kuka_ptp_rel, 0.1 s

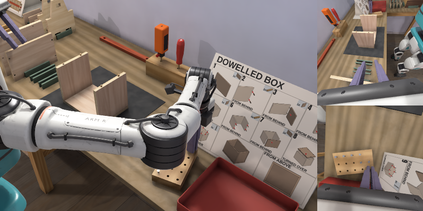R joints 88 70 -99 86 90 -79 -67, 464 -460 43, 0 0 -100, 99 -11 0, 4. L joints 62 72 -53 99 117 -80 -58, 453 266 184, 8 -63 -77, -99 -13 0, 34. Torso joints 409. Base. Camera -192 -743 812, 65 40 -65, 54 -84 1

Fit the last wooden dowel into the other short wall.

R: PTP_REL {A1 0.61, A2 0.22, A3 0.38, A4 0.31, A5 0.10, A6 -0.95, A7 0.06}
R: GRIP(0.3)
